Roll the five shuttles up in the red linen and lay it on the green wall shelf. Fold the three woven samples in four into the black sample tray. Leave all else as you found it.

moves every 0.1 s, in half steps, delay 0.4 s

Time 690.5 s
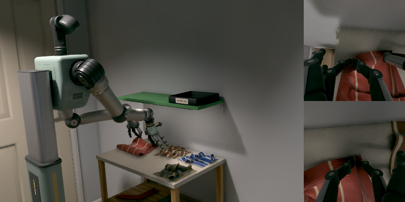C510 R498676771513598518569504428000t500493646i523598633m500509647r477597633e453598681 L472662791532590529568499427000t500505646i523422645m500487647r477422645e372615734

R491472486511500488500i500493504r500495503 L500498497501500499500
R490476485511500488500i500493504r500494503 L500498497
R488478481509500487500i500493504r500493504
R488480481508500488500i500494503 L500498497
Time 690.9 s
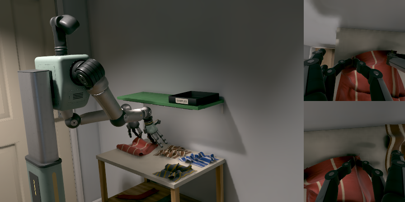C510 R498670770519596522570503428000t500493646i523590639m500509648r477589640e451603675 L472662790532590529568499427000t500505646i523422645m500487647r477422645e372615734

R489486482507500493500i500496502r500495502
R491490486505500494500i500497501r500497501 L500498497
R493494490504500496500i500497501r500497501
R496496493
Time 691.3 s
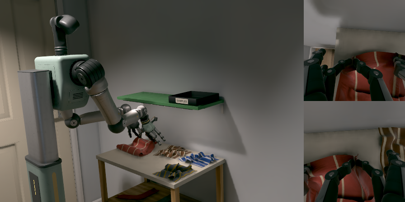C510 R496665766528592529570502428000t500493646i523582643m500509648r477582643e450609665 L472662790532590529568499427000t500505646i523422645m500487647r477422645e372615734

hold
hold
hold
R496494493501502499500 L496494493501500499500
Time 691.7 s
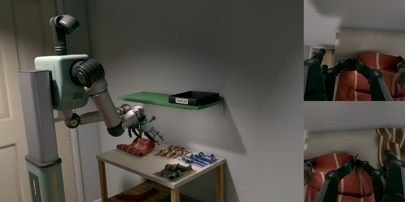C510 R495664764531590532570502428000t500493646i523578645m500509648r477579645e450611661 L472662790532590529568499427000t500505646i523422645m500487647r477422645e372615734

R491492486503502497500 L491492486503500497500
R485490481503500494500 L485490481504500496500
R484488477504500493500 L482488478505498494500
R481488474505502494500 L479486475508498494500
R478488474505502494500 L476488473508500494500
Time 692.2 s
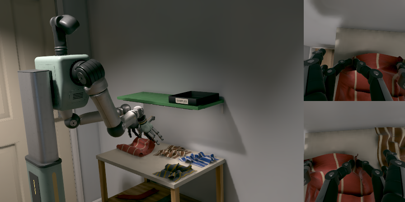C510 R494663763532589532569502428000t500493646i523578645m500509648r477578645e450612659 L472662789533589530568499427000t500505646i523422645m500487647r477422645e370615734

R475490474504500493500 L475490474505500494500
R474492473504500493500 L474492473505500494500
R474492473505500494500e520502464 L474492473505500494500
R472492474505500494500 L472492474505500494500
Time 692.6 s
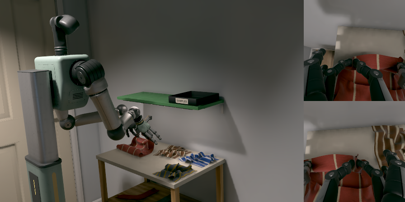C510 R490660758536586535569501427000t500493646i523578645m500509648r477578645e452614651 L467659784537586535569500427000t500505646i523422645m500487647r477422645e361617734

R472494474505500494500 L472494474504500496500
R474494473504500496500 L472496474504500496500
R474496473504500496500 L472498474504500496500e461494518
R472498474504500496500 L472498474504500496500e463492523
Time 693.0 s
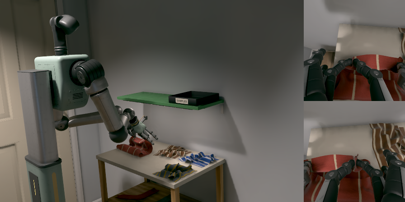C510 R484659753541583538569500427000t500493646i523578645m500509648r477578645e456615643 L462657778541583538569500427000t500505646i523422645m500487647r477422645e352618734

R472500474504500496500 L472500474504500496500e467494518
R472500471503500497500 L472500471504500496500
R472498471503500497500 L474500473
R472498474504500496500 L472498474503500497500
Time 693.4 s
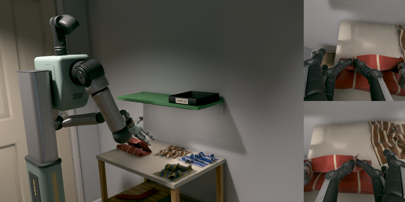C510 R478658747544580541569500427000t500493646i523578645m500509648r477578645e461614637 L456657773543580541569500427000t500505646i523422645m500487647r477422645e343616738

R474500473 L472498474504500496500
R474500473503500497500 L472500474504500496500
R474502473503500497500 L472502474
R474502475503500497500 L474504473503500500500e489490515
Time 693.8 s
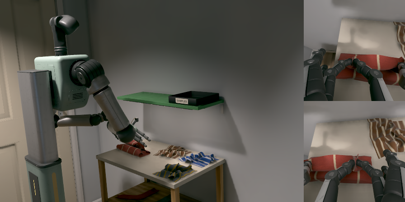C510 R472658741546578543569500427000t500493646i523578645m500509648r477578645e467611635 L450657767546578543569500427000t500505646i523422645m500487647r477422645e336615742

R472504474e520486516 L475504474504500498500e491492513
R474508473501500499500 L475506477e489496503
R475510474503500497500 L472510474501500499500e486498498
R475510474 L475510474503500497500e487500493
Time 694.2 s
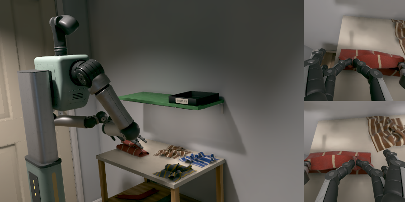C510 R467658736547576545569500427000t500493646i523578645m500509648r477578645e472609636 L444658762547576544569500427000t500505646i523422645m500487647r477422645e332613745

R474510475 L475512474e488500492
R472510480e451530482 L475514474
R475514480e428542457 L475516477
R475518474t500514493m500479490e443530461 L477516478
